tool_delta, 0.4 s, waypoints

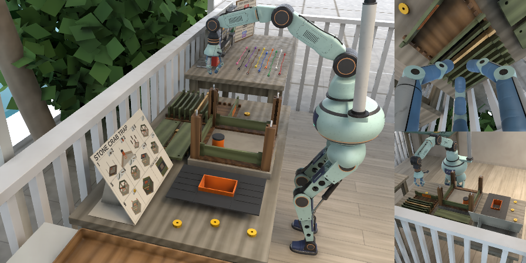R 99 670 1964, 0 100 0, -100 0 -4, 24, tips 0 -20 147, 17 10 146, -17 10 147. Base. Camera 951, 1 47 88, 100 -3 0

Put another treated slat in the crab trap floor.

R461489610500500525500i499500500m499501500 B500500500
